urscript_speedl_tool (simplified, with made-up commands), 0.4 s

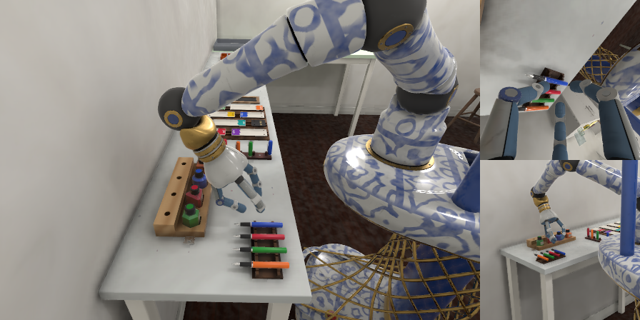R 33 393 414, 53 85 -1, 85 -53 5, 38, tips 0 -27 146, 23 13 146, -23 14 146. Base. Camera 471, 1 56 83, 100 -2 0

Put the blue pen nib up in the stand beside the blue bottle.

speedl(in_tool([-0.017, -0.004, 0.037, -0.07, -0.06, 0.04]), a=5)
rq_move(186)
set_thumb([0.000, 0.000, 0.000])
set_index([0.000, 0.000, 0.000])
set_middle([0.000, 0.000, 0.000])
set_base([0.000, 0.000, 0.000])
